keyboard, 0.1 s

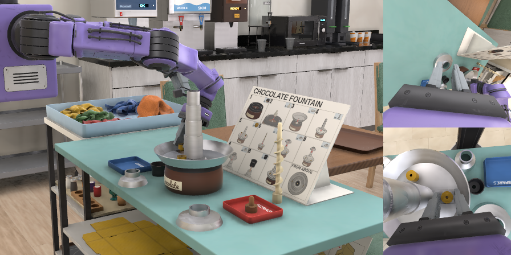R -27 419 1572, -39 86 -32, -64 0 77, 36. L -30 308 1929, 36 84 -40, 57 -54 -62, 26. Base. Camera 537, 0 23 97, 100 0 0

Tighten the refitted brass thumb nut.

R> q7
